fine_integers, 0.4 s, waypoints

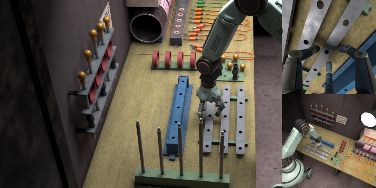R 396 -150 38, 0 0 -100, 100 -1 0, 56, tips 0 -36 147, 31 18 147, -31 18 147. Base. Camera 322 1302 1319, 18 -76 -63, -98 -17 -8
39594,-14975,3810,22308,22101,36,5599,0,-3625,14664,3126,1789,14660,-3092,1789,14655,0,0,0

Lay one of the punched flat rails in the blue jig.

39556,-15016,2825,22279,22270,-19,5644,0,-3601,14658,3114,1854,14673,-3132,1794,14690,22,41,6
